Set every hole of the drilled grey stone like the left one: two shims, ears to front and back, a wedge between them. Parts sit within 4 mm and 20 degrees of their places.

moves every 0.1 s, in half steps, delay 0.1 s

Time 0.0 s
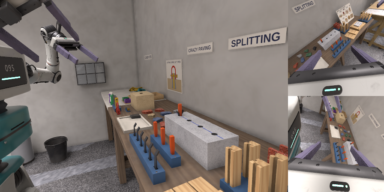C511 R438489385524559577592462501128e440497277 L436497460575559470460505409128e357514522

hold
B502500505
B508500517
B517500532
L503502504 B524501546
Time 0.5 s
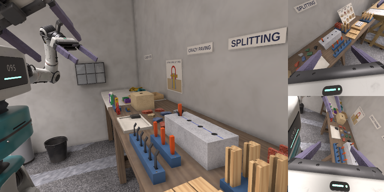C511 R440489388521559578592462504128e444497279 L435497463576559473463505407128e355514523

B529502558
R500500504 B533502565
B534502568
L500500500 B533502566
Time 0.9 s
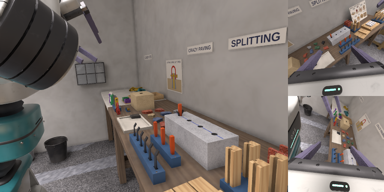C511 R451489407507559580590462520128e472496299 L432497480580559487480505402128e344514523

B531502561
B526501551
B519501538
B511501523
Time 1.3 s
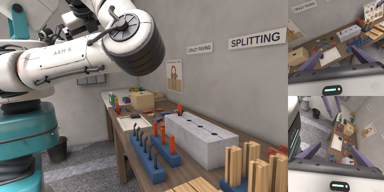C511 R458490426492559580585462536128e500496325 L427498495581559501498505400128e332514522

R497500496 L499500497
R500500496 L501500498
hold
hold
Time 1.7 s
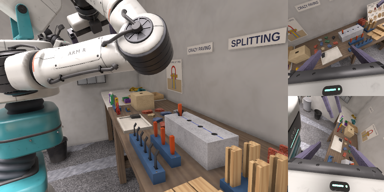C511 R458489429490559580584462538128e504497331 L425497496581559503500505400128e329514521

hold
hold
hold
R504512505496506503460
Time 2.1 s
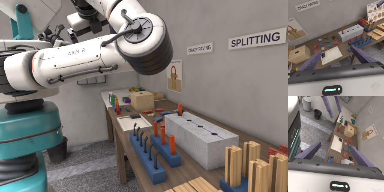C511 R458490429490559580584462538128e504497331 L426497496581559503500505400128e329514521

R510526510494516506460
R519548520490530510460
R527570529484544516500
R536590538482558520460
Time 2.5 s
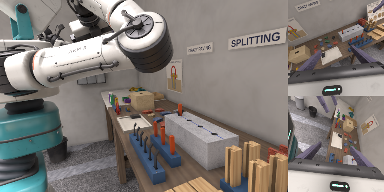C511 R462498432500564577592470525113e505496332 L426497496581559503500505400128e329514521

R541602541484570521460
R541606541489576519460
R539606540493578517469
R539608538497574514500
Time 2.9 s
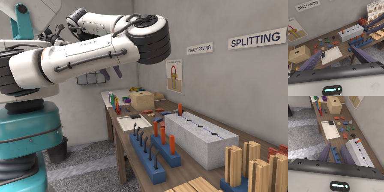C511 R470520441527573563596485476034e506492348 L426497496581559504500505400128e329514521

R539610538500566509500
R537612537503566506500e486524595
R533614535507568504500e472506599
R532614534511572501500e460492606
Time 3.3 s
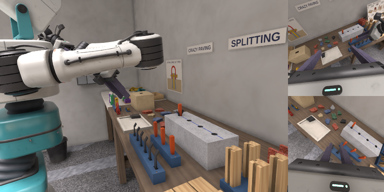C511 R479544449549575544572493431032e505496370 L426497496581559504500505400128e329514521

R532612534513570498500e453494604
R536602534512554495500e458518584
R536592534509536496500
R523578524504518500500
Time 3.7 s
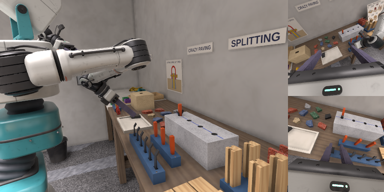C511 R486568457567571523535498406032e496497392 L425497497581559503500505400128e329513521

R511562513502504501500
R504544505
R502530501
R500516500
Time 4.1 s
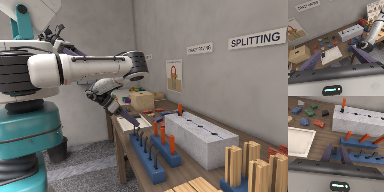C511 R489580460568570521530500405032e494506396 L426497496581559503500505400128e329514521

hold
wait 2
R500498500500500500477
hold
R500500500
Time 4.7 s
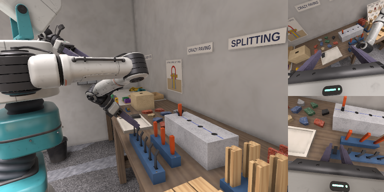C511 R489581460568570521530500405032e494507396 L426497496581559503500505400128e329514521

hold
hold
hold
R500494500500500500495
R500484500
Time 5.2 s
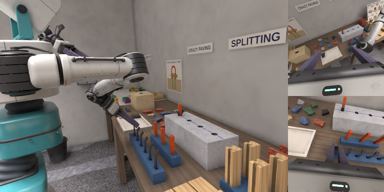C511 R488581460568571521530500405013e494507396 L426497496581559503500505400128e329514521

R502466501
R500450500
R502438501
R506436501e507458488
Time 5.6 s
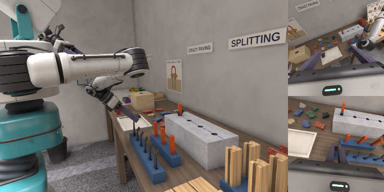C511 R489572460567571522530500405013e494504395 L426497496581559503500505400128e329514521

R515426502e508452482
R525410500e511448472
R546414496e516454459
R574432491e522462444
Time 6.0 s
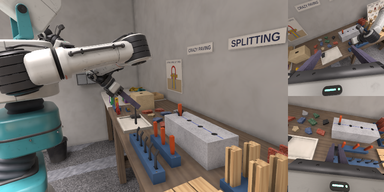C511 R493554460567571522531500405013e496494391 L426497496581559503500505400128e329514521

R596460487
R609484485
R614498484
R614502484
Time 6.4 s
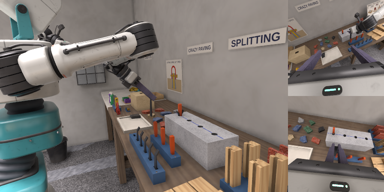C511 R515547456567571521530500405013e502489377 L426497496581559503500505400128e329514521

R613502483
R610502483
R601504487e508506465
R586508493e504506480
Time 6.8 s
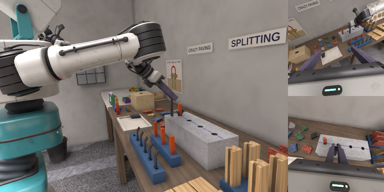C511 R540548453567571521530499405013e505491365 L426497496581559503500505400128e329514521

R564508499e502508492
R542508503
R521504503
hold
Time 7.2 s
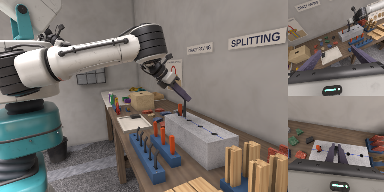C511 R552550452568571521530499405013e506493363 L426497496581559503500505400128e329514521

hold
R497500501502500501500
hold
R500500500
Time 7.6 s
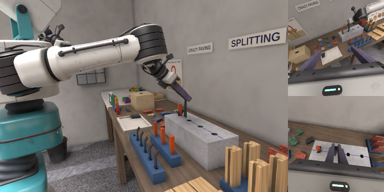C511 R553550452567571521530500405013e506493363 L426497496581559503500505400128e329514521

R508500502
R518502505
R523508508
R525516509
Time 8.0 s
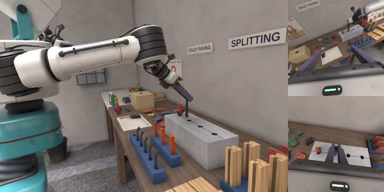C511 R555550453567571521530500405013e506494364 L426497496581559503500505400128e329514521

R518524505
R506528501
R502536501
R499548502
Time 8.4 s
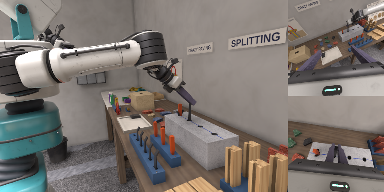C511 R558556454567571521530500405013e506497365 L426497496581559503500505400128e329514521

R500558500
R500562500
R500554500
R500538500e499512506
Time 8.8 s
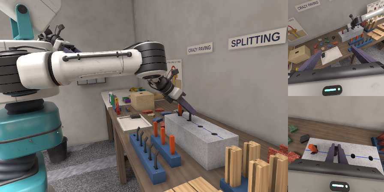C511 R558569454567571521530500405013e506503366 L426497496581559503500505400128e329514521

R500520500
R500506500
hold
hold
R500502500500500500519
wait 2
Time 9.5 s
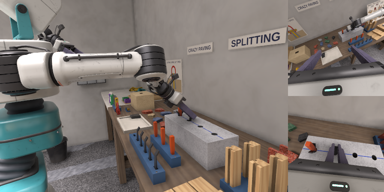C511 R558572454568570522530500405013e506505367 L426497496581559503500505400128e329514521

hold
hold
hold
R497494498
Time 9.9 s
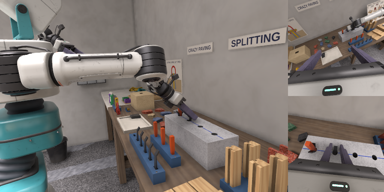C511 R558573454567571522530500405032e506505367 L426497496581559503500505400128e329514521

R490484497
R480474491499494502500
R468468484498484503500
R462472479497466505500
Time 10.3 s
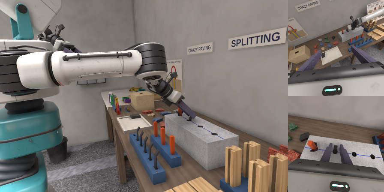C511 R556569453567571523532500405032e506503365 L426497497581559503500505400128e329514521

R461484476496448507500
R460496473494436510500
R458500472492430510500e492482407
R457502474492428510500e489482425
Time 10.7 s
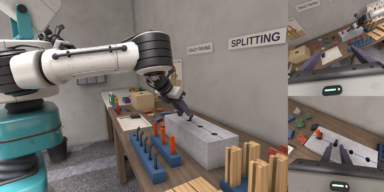C511 R547566448551575541563499423032e507500346 L426497496581559503500505400128e329514521

R460502473492432507500e489486446
R463502472491434504500
R460500473489432503500
R457502471489428503500
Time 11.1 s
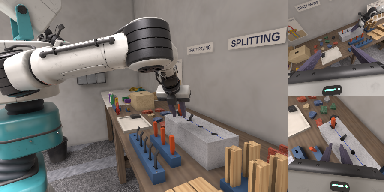C511 R538566442522580555593499464032e505497333 L426497496581559503500505400128e329514521

R453504469487422502500
R448504466485416498500
R443504466487410495500
R443504463486406492500
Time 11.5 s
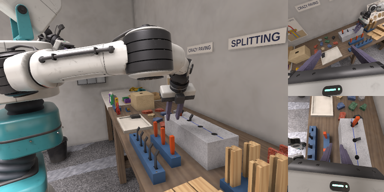C511 R528567435489586550598500522032e505501333 L426497496581559503500505400128e329514521

R439504461487402490500e509496549
R438504459488400489500e508490548
R443508459490398485500e504490541
R444512460494398483500e503490536
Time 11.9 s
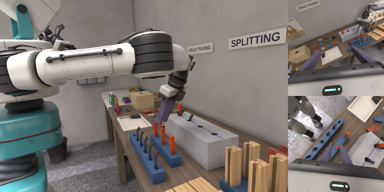C511 R515567426467591524558499582032e507501341 L426497496581559503500505400128e329514521

R445522463496400482500
R449534465498406483500
R463544475499432490500
R481546485500464496500
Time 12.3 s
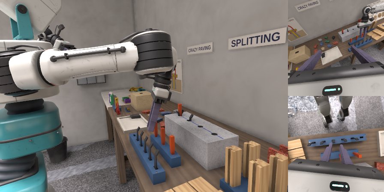C511 R503572418473596496486500599032e507500347 L426497496581559503500505400128e329514521

R494540494
R498528499500498500500
R499514502
R500506500
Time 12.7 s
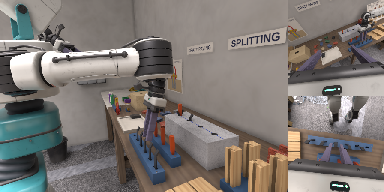C511 R500581416475597492469500595032e508503348 L426497496581559503500505400128e329514521

hold
hold
R500498500500500500477
hold
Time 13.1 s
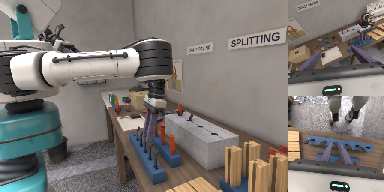C511 R500581416475597492470500595032e508504348 L426497496581559503500505400128e329514521

hold
hold
hold
hold
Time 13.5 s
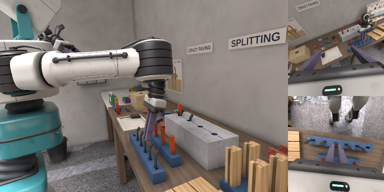C511 R500581416475597492470500595013e507504348 L426497496581559503500505400128e329514521

hold
R500490500500500500495
R500476500
R500458500
R502442501500504500500e498470492
R505434498500530500500e497468477
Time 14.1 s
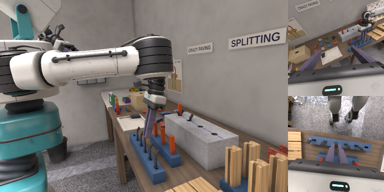C511 R500576416475597492470500595013e507502348 L426497496581559503500505400128e329514521

R509432496500562500500e494472458
R512430495499584502500e490468449
R514428496499594502500
R519434504500598500500
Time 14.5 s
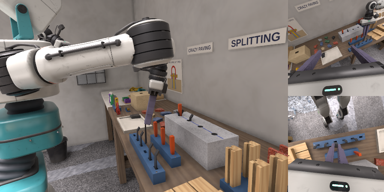C511 R502561415474597503511500599013e506494340 L426498496581559503500505400128e329514521

R524446511500600500500
R532460520499600502500
R539474529499600502500e493478492
R548488538500602500500e497478505
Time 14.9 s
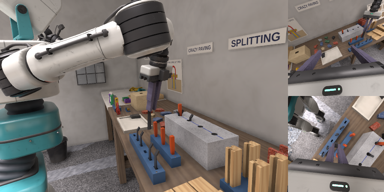C511 R507549418483597520576500565013e503490331 L426497496581559503500505400128e329514521

R552496543500602500500e500478521
R553500548500600500500
R555500553500600500500
R556502556500602500500
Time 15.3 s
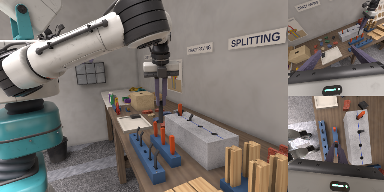C511 R519548427501597525600500494013e503485336 L426497496581559503500505400128e329514521

R557502554500602500500
R557500557501600498500e495474596
R557502557499598497500e488478608
R558504553499578497500
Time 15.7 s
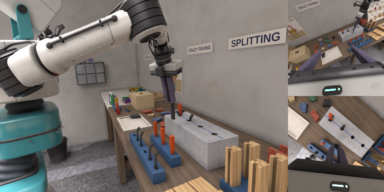C511 R531548439518597517567500426013e503480354 L426497496581559504500505400128e329514521

R557510545501552498500
R547510531502526501500
R530510517500508500500
R515504506
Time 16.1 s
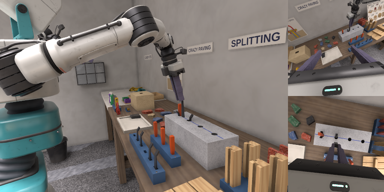C511 R543549449524597508531500405013e501481373 L426498497581559503500505400128e329514521

hold
R500500500
hold
R502500501
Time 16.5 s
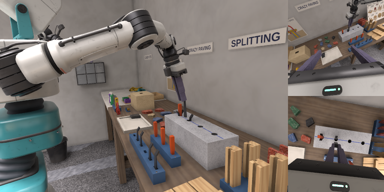C511 R545550450525597508530500405013e501482375 L426497496581559503500505400128e329514521

R510502503
R518506505
R519514506
R518522505
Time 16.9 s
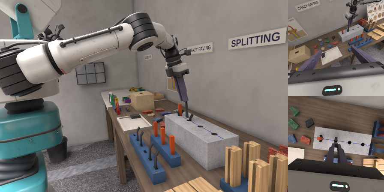C511 R548551451524597508530500405013e500483376 L426497496581559503500505400128e329514521

R510526503501500498500
R502530501
R500540500
R500552500
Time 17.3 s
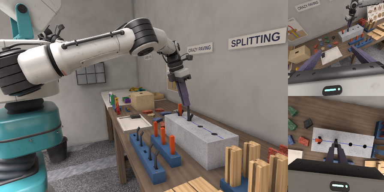C511 R549557451525596508530500405013e501487378 L426497496581559503500505400128e329514521

R498560499
R498558499
R501546498
R500528500
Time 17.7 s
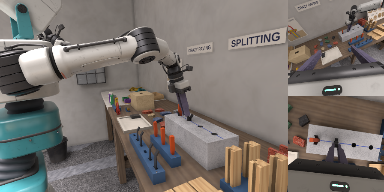C511 R549570451525597508531500405013e502492378 L426497496581559503500505400128e329514521

R500512500
hold
R500500500
hold
R500500500500500500519
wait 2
